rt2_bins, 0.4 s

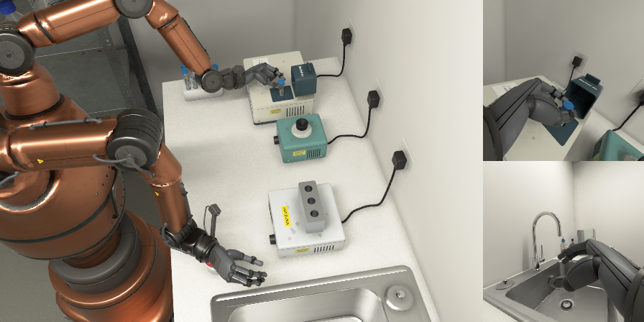R 551 -391 139, 91 -21 -36, -1 -87 49, 35, tips 13 16 105, 20 63 105, 5 63 105, -9 34 56. L 706 181 137, 81 -46 -38, -49 -87 0, 8, tips 13 -26 104, 13 -56 105, 5 -37 56, -8 -34 51. Camera 523 -798 1118, 2 59 -81, 99 -14 -7

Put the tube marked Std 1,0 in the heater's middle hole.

0 128 128 128 128 128 128 143 128 128 128 128 128 128 128 128 128 128 128 128 128 127 182 128 128 128 255 129 127 129 128 128 128 128 128 128 128 128 128
